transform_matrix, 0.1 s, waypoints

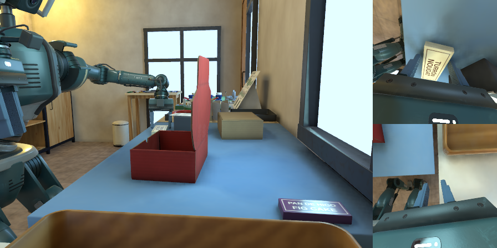R 303 -324 161, 20 0 -98, 24 -97 5, 30. L 329 491 21, 6 -36 -93, 99 17 -1, 69. Base. Camera 690 -740 250, -19 97 -17, 98 19 -1
right matrix: 0.948 0.244 0.205 0.303 0.248 -0.969 0.004 -0.324 0.199 0.047 -0.979 0.161; gripper: 0.030
left matrix: -0.162 0.985 0.057 0.329 0.915 0.172 -0.364 0.491 -0.369 -0.006 -0.929 0.021; gripper: 0.069
base: 0.000 0.000 0.000

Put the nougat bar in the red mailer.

right matrix: 0.947 0.241 0.210 0.302 0.246 -0.969 0.001 -0.325 0.204 0.051 -0.978 0.161
left matrix: -0.163 0.985 0.060 0.328 0.916 0.174 -0.361 0.491 -0.366 -0.004 -0.931 0.021; gripper: 0.065
